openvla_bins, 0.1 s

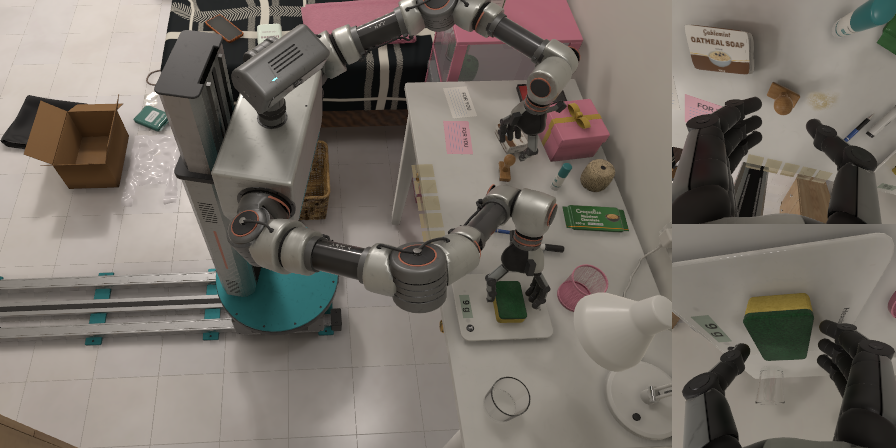R 413 169 1258, -4 86 52, 100 2 4, 80, tips 0 -50 145, 23 48 147, 0 48 147, -23 48 146. L 476 -206 1416, -2 52 86, 28 82 -49, 51, tips 0 35 145, 23 -34 146, 0 -34 146, -23 -34 146. Base. Camera 1215, 2 -52 -85

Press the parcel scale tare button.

118 129 117 128 132 134 162 128 128 128 128 128 128 128 128 128 128 128 128 128 128 128 128 128 128 104 128 128 128 128 128 128 128 128 128 128 128 128 128 128 128
